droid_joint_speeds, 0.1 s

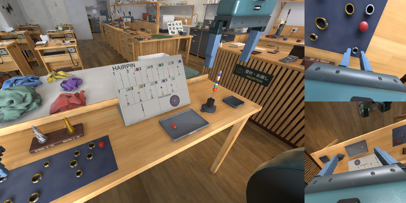R joints -6 128 33 102 -47 102 -150, 348 -332 371, 0 0 -100, 0 100 0, 110. L joints 103 60 -120 90 -84 71 -144, 480 377 31, 1 0 -100, -15 99 0, 27. Torso joints 384. Base. Camera 111 -32 475, 76 -29 -59, -36 -93 0

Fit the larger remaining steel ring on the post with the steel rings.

[0.00, 0.00, 0.00, 0.00, 0.00, 0.00, 0.00, 0.00, -0.11, -0.03, -0.01, -0.04, -0.03, -0.10, 0.00, 0.75, 0.000, 0.000, 0.000, 0.00]
